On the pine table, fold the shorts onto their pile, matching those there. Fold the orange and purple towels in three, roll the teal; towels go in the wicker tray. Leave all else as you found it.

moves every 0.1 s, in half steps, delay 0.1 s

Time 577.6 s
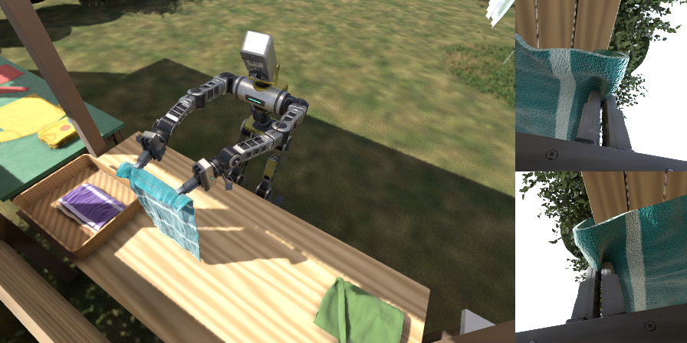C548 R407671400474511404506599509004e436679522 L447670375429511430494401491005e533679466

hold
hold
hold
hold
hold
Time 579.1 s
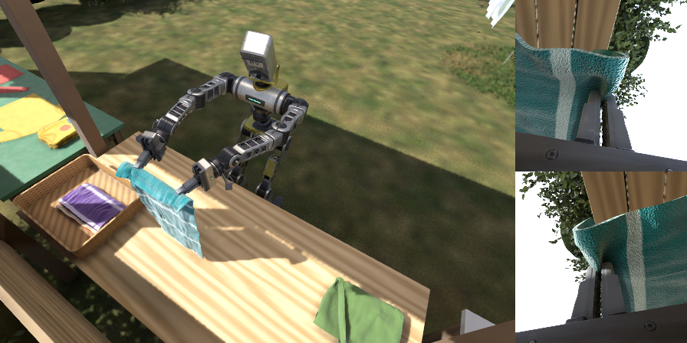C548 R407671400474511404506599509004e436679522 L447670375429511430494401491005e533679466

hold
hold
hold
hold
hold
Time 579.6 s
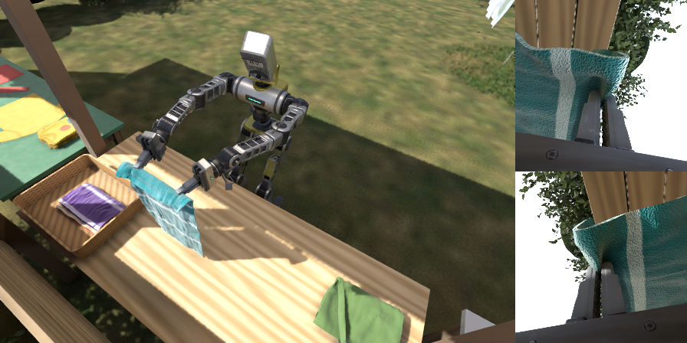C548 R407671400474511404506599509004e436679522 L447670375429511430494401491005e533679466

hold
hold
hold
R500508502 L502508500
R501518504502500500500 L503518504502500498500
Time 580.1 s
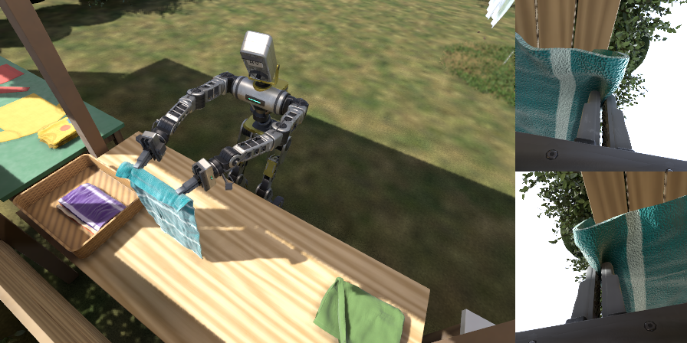C548 R407671400474511404506599509004e435679522 L447670375429511430494401491005e534679466

R503528508506500497500 L505528507506500497500
R508534513509500495500 L510534513507500495500
R513536524511500494500e453490529 L515536524509500495500e551482487
R519536534513500492500 L521536531513500492500e557476490
R522534539513500492500 L523534537515500492500
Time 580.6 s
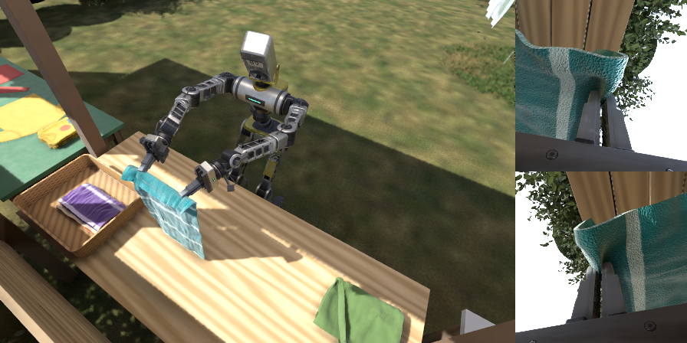C548 R409679404474518405509598516004e425678528 L449678379429517431490402485005e544677463

R522532539513500492500 L526532539513500492500
R521532537511500492500 L525532537511500492500
R521532537511500492500 L523532537511500492500
R519534536513500492500 L521534535513500492500
R519536534513500494500 L521536533513500492500
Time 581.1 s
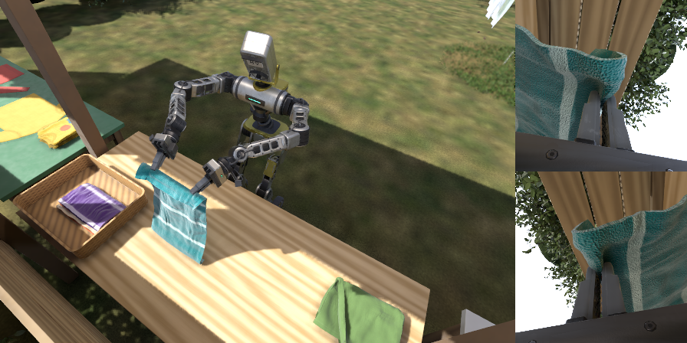C548 R415687413476530407516595526004e416678536 L455687389431530434484405474005e557675461

R519536534513500492500 L521538533513500492500
R519538534513500492500 L522538531513500492500
R519538534511500492500 L521538531513500494500
R519540532511500492500 L521540531511500494500e529496502
R519542532513500492500 L521542531511500492500e525494503
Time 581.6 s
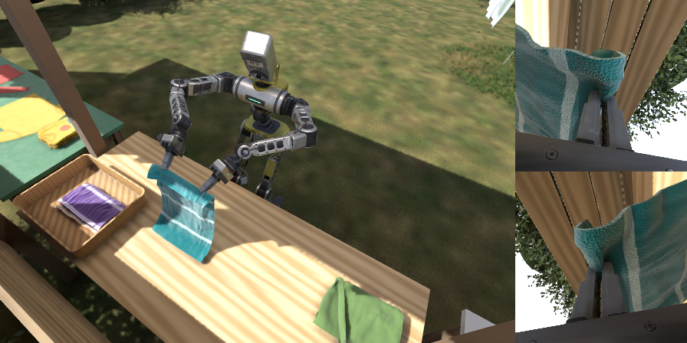C548 R421697422479540411522591536004e411679540 L460697398433541438478409464005e564675461

R519540532513500492500e488498516 L521540531513500492500e522500501
R519540532511500492500 L521540531513500492500
R519538534511500494500 L521540533513500492500
R519540534513498492500 L521540533513500492500
R519538534513498492500 L521540533513502492500
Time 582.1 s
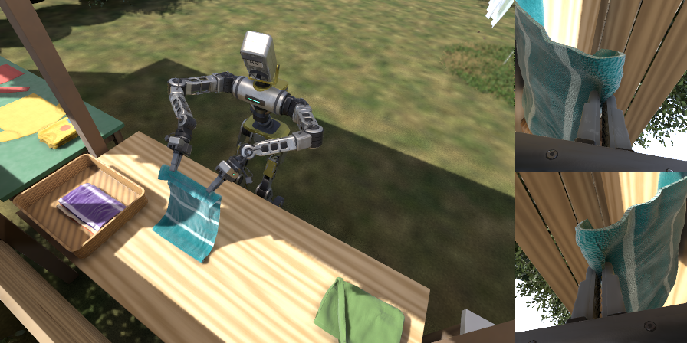C548 R426707430482550415528585545004e408680544 L465707406435551444473415455005e570676461

R519538532513500492500 L521540531513502492500
R519538534513500492500 L522540531513500492500
R519538534513500492500 L521540533513500492500
R519538534513500492500 L521540533513500490500
R519540532515500492500 L522540531515500490500
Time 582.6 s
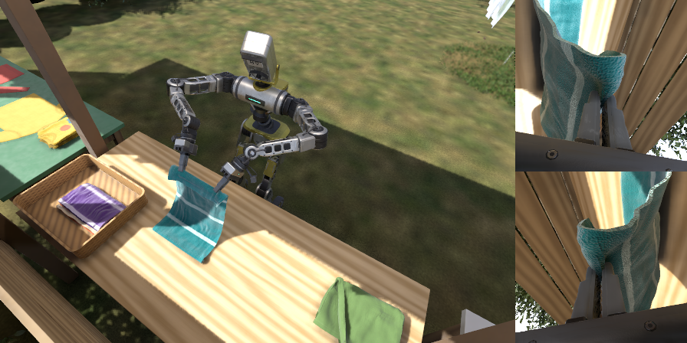C548 R430716438487560421533578553004e406682547 L470716414438560450468422447005e574678461

R519538532513500492500e495504507 L523540533515500492500
R519538534513500492500e493502509 L521540533513500492500e512500502
R519538534513500492500e493506509 L521540533513500492500
R519540534515500490500e495506507 L521538533515500492500
R519540534515500490500 L523540533515500490500
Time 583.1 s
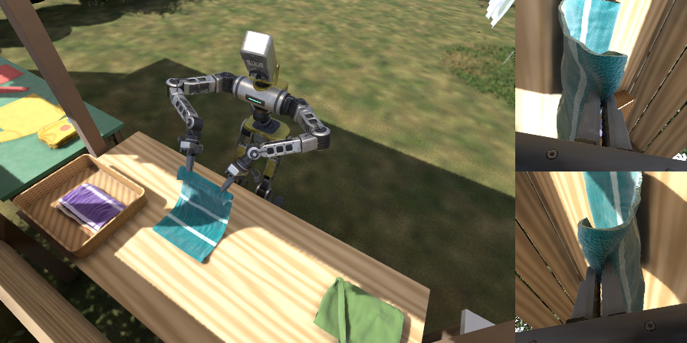C548 R436726447492569428538569562004e404684549 L475726422442569458462431438005e577679461

R519538534515498490500 L523540533515500490500
R521538535517498490500 L521540535517500490500
R521538533517500490500 L521540535519500489500
R521538533517500490500 L521540535519502489500
R521540535519500489500 L521540535519502489500
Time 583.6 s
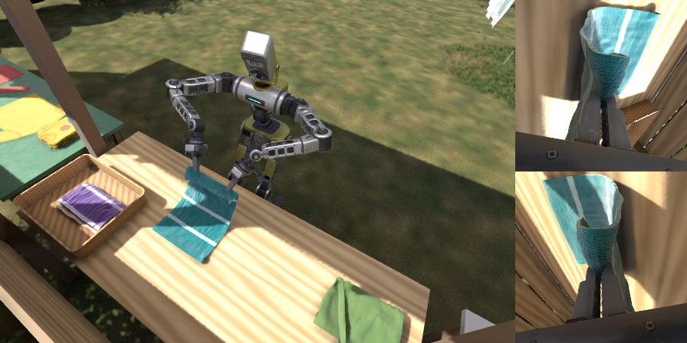C548 R441736455499578438544556570004e403686550 L481736431448579468457444429005e579681461

R521538533519500489500 L521538533519500489500
R521538533517498490500 L521538533519500489500
R521538533516498488500 L521538533519500489500e502504500
R521538533518500487500 L521540535519500489500e496504499
R521538533522500487500 L521538533521502489500
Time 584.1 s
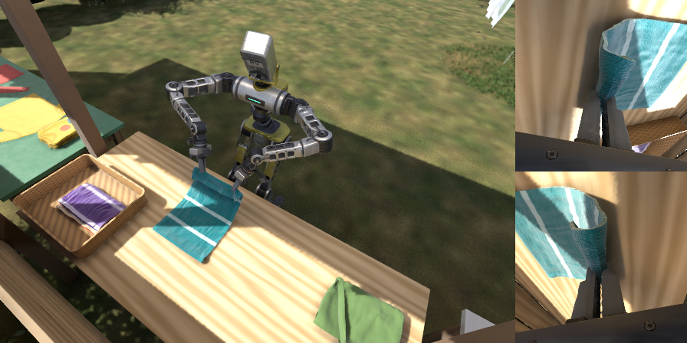C548 R447748465509587452548538579004e402691551 L487748441456589484452462421005e580683461

R521538533522500485500 L521540533524502487500
R521538533522500485500 L521538531524500487500
R517536532522500485500 L519536532522500487500
R516532528520498487500e500512500 L518532528521500489500
R513526522515500490500e502510498 L513526522517500492500
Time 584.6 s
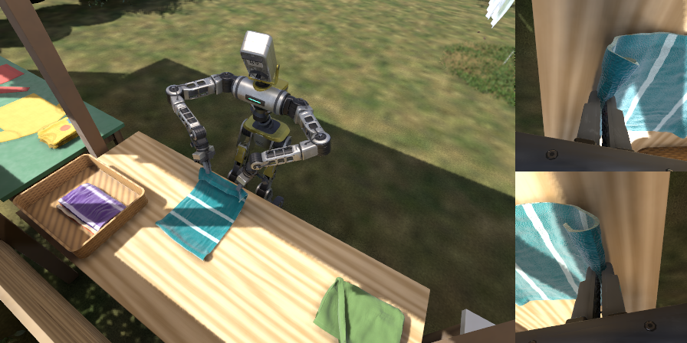C548 R452757473520593469552517584004e402695550 L492757449466594502449483416005e579687460

R510518515511500492500e500506500 L510518515511500492500
R505510509 L505508507
hold
hold
L500500500
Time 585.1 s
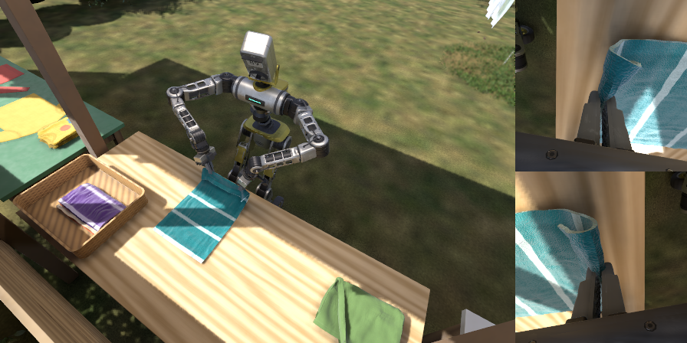C548 R454761477526594477552507585004e403696550 L494761452470595510448493415004e578689460

L500500500502500500500
hold
hold
hold
R503504504504500497500 L503504506504500497500
R505508509507500495500 L508508511507500495500
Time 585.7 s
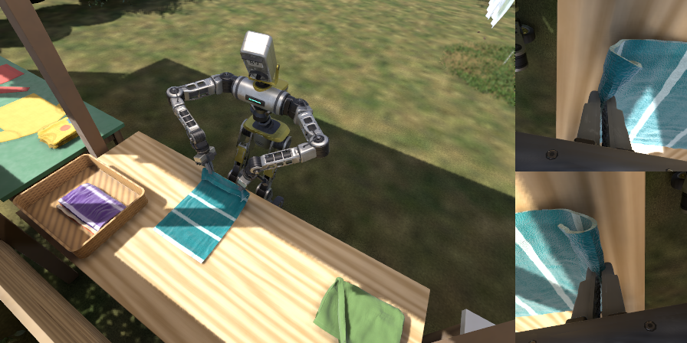C548 R454761477526594477552507585004e403697550 L494761452470595511448493415004e578689460

R510512517513500492500 L510512517511500492500
R513514520517500490500 L511514521515500490500
R513516520521500489500 L511516521519500489500
R513518520520500487500 L513518518522500487500e481506497
R513516518520500487505 L513518518522500487500
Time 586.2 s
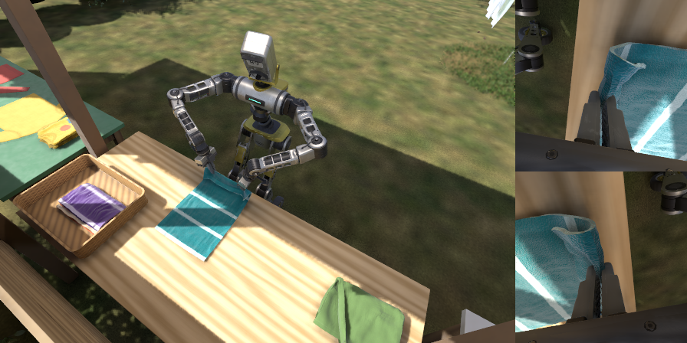C548 R457765481534594490552490585004e404700548 L496765457478595523448509415004e575691459

R510514517522500487500 L508514517520500487505
R508512513522500487500 L508512515520500487500
R505508509520500487500 L507508509522500487500
R500504502520500487500 L502504500522500487500
R495500491522500487500 L495500491522500487500
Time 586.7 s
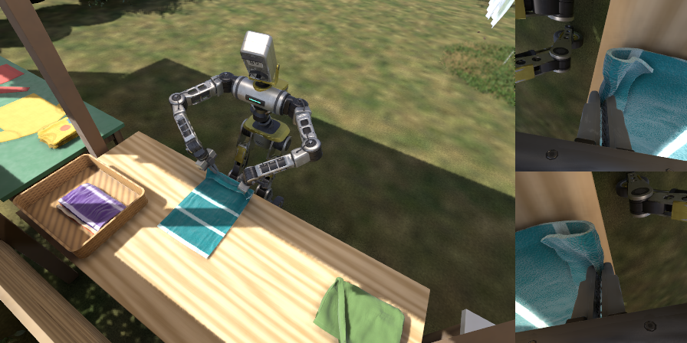C548 R459768485545589507550468581004e407705545 L499768461489590542451532419004e568695458

R489500481523500489500 L489498481520500487500
R485500476521500489500 L485500476520500487500
R485500476517500490500 L485500476516500488500
R487502478515500492500 L487502478513500490500
R487506480511500494500 L489506479511500494500
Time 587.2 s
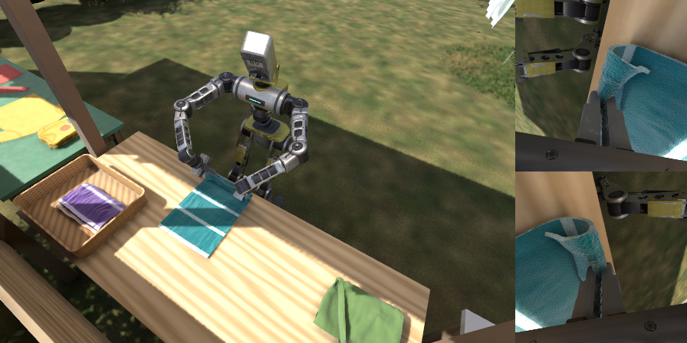C548 R456768480554582522545450574004e414708537 L496768456499583556455550426004e556699459

R489508481507500495500 L489510481509500495500
R492510487505500495500 L492510487505500495500
R495508491506500497500 L493506491504500497500
L497504494
hold
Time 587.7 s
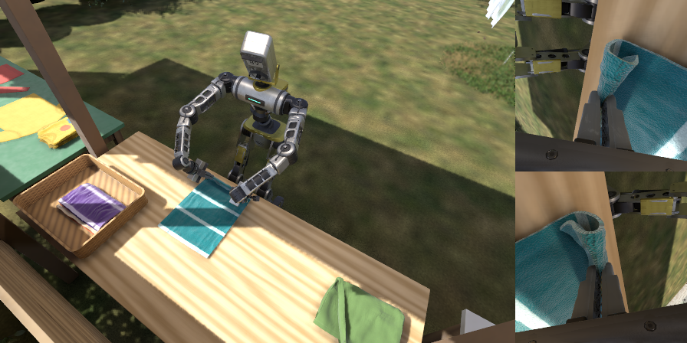C548 R454770476557577528543442570004e423711530 L493770452502578562457557430004e544705461

R498500500
hold
hold
R500502500 L500502500
R500506500 L500504498
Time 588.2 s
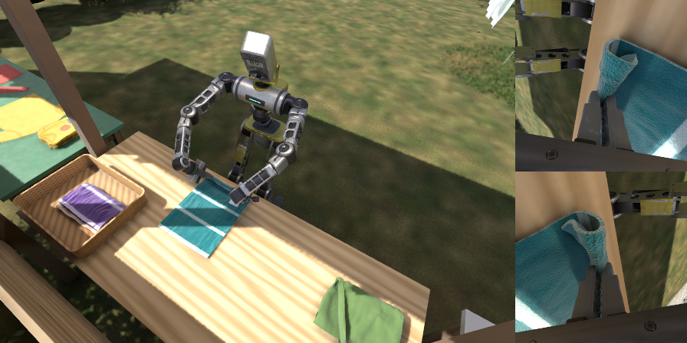C548 R454770476557577528543443570004e423711530 L493770452502578562457557430004e544705461

R500510498 L500510498
R497512496 L497512496
R495512493498500502500 L495512493498500500500
R492512489494500503500 L493512491494500503500
R492512489492500503500 L494512489492500503500
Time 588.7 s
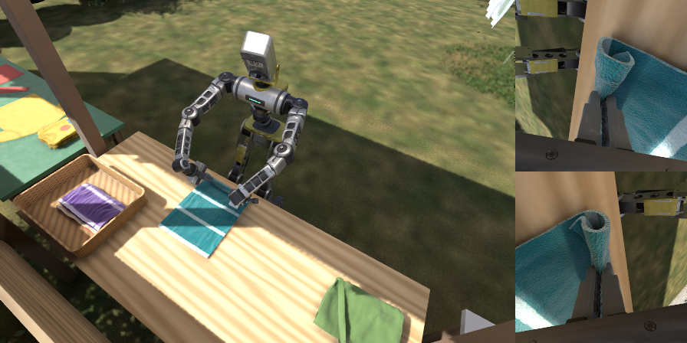C548 R453773474556578527543444571004e425712529 L492773450501579561457555429004e542706462

R492510489493500505500 L494512487495500505500
R492512487493500505500 L492512487493500505500
R492512487493500505500 L492512489493500505500
R495512491493500505500 L494510489493500505500
R495510491493500505500 L494510489492500503500
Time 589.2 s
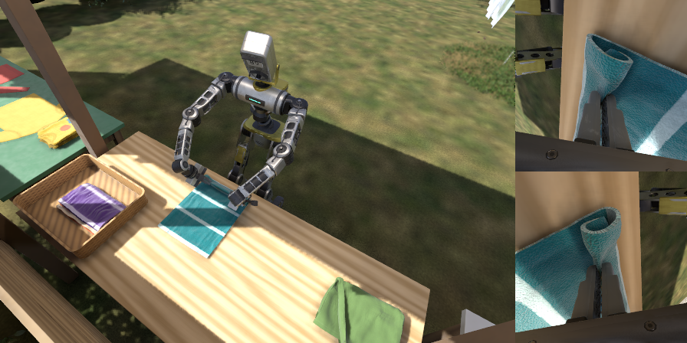C548 R451776471553582521546451575004e425712529 L490776447498583556454549426004e542707463

R495508493494500503500 L495508493492500503500
R495506495496500503500 L495506495
R497504496 L499502496498500502500
hold
L500500500
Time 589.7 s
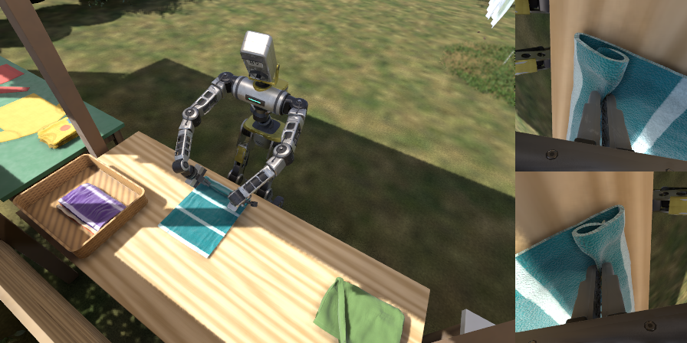C548 R450777470551584519547454576004e425713529 L490777446496585553454546424004e542708463

hold
R500500500500500500510 L500500500500500500510
R500502498500500500504 L500502498500500500504
R497502496 L497504496
R497502496500500500505 L495504495500500500505
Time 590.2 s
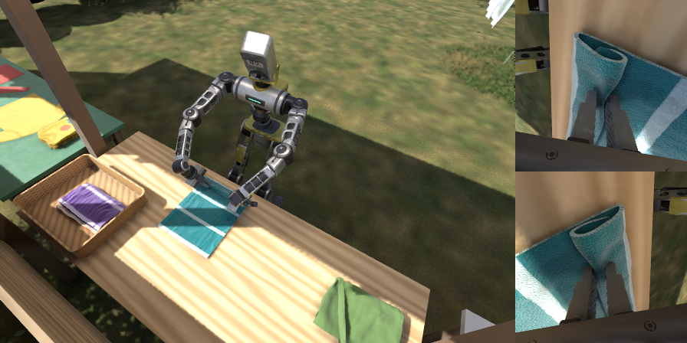C548 R450778469551584519546454576006e426713528 L489778445496585553454545424007e541708463

R497502496500500500513 L497502496500500500513
R497504494 L497502496
L497504496
L498502498
hold
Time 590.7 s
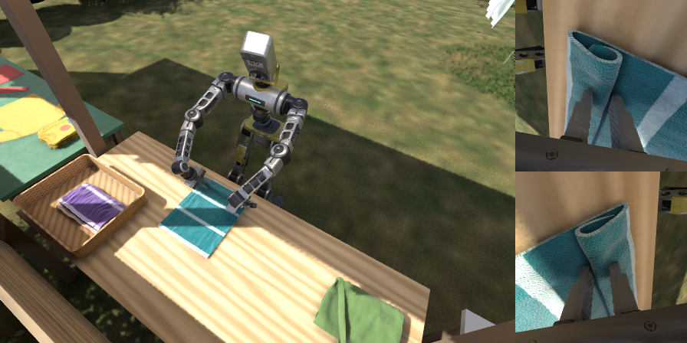C548 R449778468551584519546454576019e428713527 L489778444496585553454546424020e539709464

R500500498
hold
R500500500
hold
hold
